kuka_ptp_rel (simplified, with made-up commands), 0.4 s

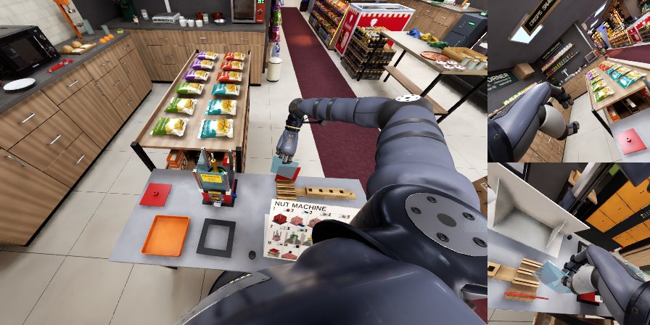R joints 81 63 -107 76 122 -85 -130, 437 -408 259, 4 -2 -100, -70 71 -4, 0, tips 15 39 124, 23 54 125, 6 52 125, -10 41 58, -21 41 52. L joints -45 70 64 126 98 -41 -9, 459 370 561, 52 -25 -82, -74 35 -57, 35, tips 15 -22 124, 24 -71 125, 7 -71 125, -10 -40 66, -22 -39 59. Torso joints 878. Base. Head -27 52. Camera 117 -34 822, 55 -28 -79, -45 -89 0

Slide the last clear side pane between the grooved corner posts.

R: PTP_REL {A1 6.40, A2 3.54, A3 3.65, A4 13.27, A5 3.50, A6 11.13, A7 31.07}
R: SET_ring({ring_x -0.7, ring_y 1.2, ring_z -1.2})
R: SET_little({little_x -0.7, little_y 1.3, little_z -1.2})
L: GRIP(34.3)
